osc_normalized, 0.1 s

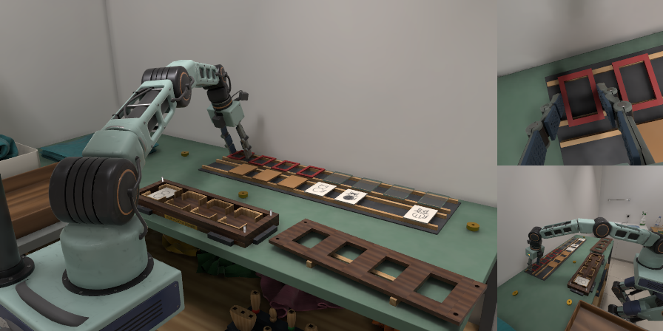R 764 311 38, 39 0 -92, 0 -100 0, 55. Base. Camera -336 -601 512, 73 58 -35, 61 -79 -3

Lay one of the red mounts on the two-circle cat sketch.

[-0.052, -0.001, 0.062, 0.000, 0.000, 0.000, 0.31, 0.000, 0.000, 0.000]
